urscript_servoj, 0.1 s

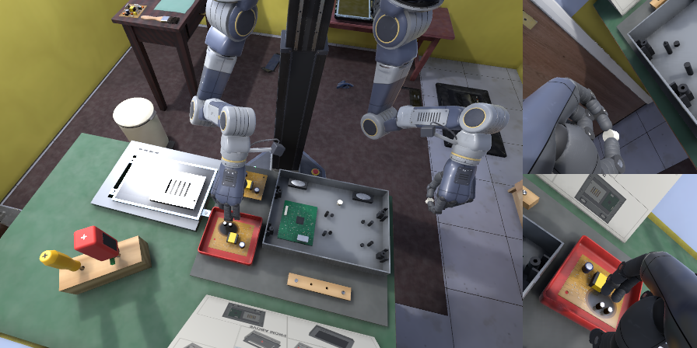R joints 44 27 -63 114 5 -93 35, 475 -168 926, 2 1 -100, 99 -15 2, 40, tips 15 19 125, 23 74 126, 6 74 125, -10 40 66, -22 39 59. L joints 39 19 -5 113 27 -102 -31, 428 346 940, 0 0 -100, -99 16 0, 3, tips 18 -34 106, 18 -58 108, 7 -45 63, -11 -44 55, -22 -42 51. Torso joints 600. Base. Camera 760 -86 1576, -52 -3 -86, -8 100 1
servoj([0.7595, 0.4720, -1.1039, 1.9919, 0.0865, -1.6206, 0.6131]) # right
rq_move(149) # right
set_thumb([0.015, 0.019, 0.125]) # right
set_index([0.023, 0.074, 0.126]) # right
set_middle([0.006, 0.074, 0.125]) # right
set_ring([-0.010, 0.040, 0.066]) # right
set_little([-0.022, 0.039, 0.059]) # right
servoj([0.6875, 0.3360, -0.0812, 1.9649, 0.4656, -1.7740, -0.5451]) # left
rq_move(248) # left
set_thumb([0.018, -0.034, 0.106]) # left
set_index([0.018, -0.058, 0.108]) # left
set_middle([0.007, -0.045, 0.063]) # left
set_ring([-0.011, -0.044, 0.055]) # left
set_little([-0.022, -0.042, 0.051]) # left
set_torso([0.600])
set_base([0.000, 0.000, 0.0000])

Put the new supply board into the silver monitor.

servoj([0.8678, 0.3385, -1.2262, 2.1412, -0.0177, -1.6923, 0.5811]) # right
set_ring([-0.010, 0.040, 0.065]) # right
set_little([-0.021, 0.039, 0.059]) # right
servoj([0.6870, 0.3359, -0.0815, 1.9638, 0.4649, -1.7724, -0.5452]) # left
rq_move(255) # left
set_thumb([0.019, -0.040, 0.104]) # left
set_index([0.019, -0.051, 0.104]) # left
set_little([-0.021, -0.042, 0.051]) # left
set_base([0.000, 0.000, 0.0004])
